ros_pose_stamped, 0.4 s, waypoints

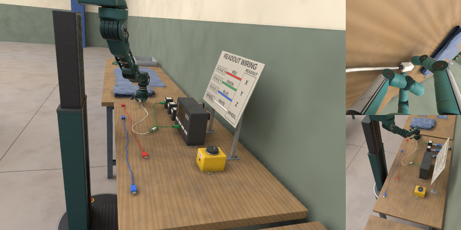R 285 541 11, 1 64 -77, 2 77 64, 40, tips 0 29 106, 24 14 152, -24 14 153. Base. Camera 84 -1224 620, 24 90 -37, 97 -22 9
pose: {position: {x: 0.2847, y: 0.5410, z: 0.0109}, orientation: {x: 0.010, y: 0.940, z: 0.342, w: 0.003}}
gripper: {position: 0.0404}
thumb: {thumb_x: 0.0000, thumb_y: 0.0294, thumb_z: 0.1059}
index: {index_x: 0.0244, index_y: 0.0141, index_z: 0.1525}
middle: {middle_x: -0.0242, middle_y: 0.0140, middle_z: 0.1526}
base: {forward: 0.0000, left: 0.0000, turn_left: 0.000}

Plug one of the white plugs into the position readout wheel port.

pose: {position: {x: 0.2848, y: 0.5408, z: 0.0111}, orientation: {x: 0.010, y: 0.940, z: 0.342, w: 0.004}}
gripper: {position: 0.0309}
thumb: {thumb_x: 0.0000, thumb_y: 0.0293, thumb_z: 0.1060}
index: {index_x: 0.0154, index_y: 0.0091, index_z: 0.1525}
middle: {middle_x: -0.0152, middle_y: 0.0090, middle_z: 0.1526}
